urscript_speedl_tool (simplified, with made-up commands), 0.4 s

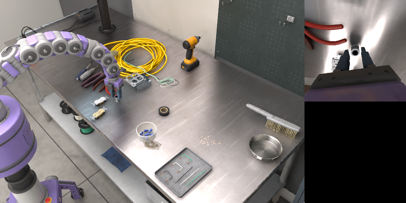R -284 1135 1328, 0 100 0, 89 0 -45, 36. Base. Camera 1178, -4 67 74, 100 7 0

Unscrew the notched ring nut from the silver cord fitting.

speedl(in_tool([0.001, 0.001, 0.000, 0.00, 0.00, 0.51]), a=5)
rq_move(157)
set_base([0.000, 0.000, 0.000])
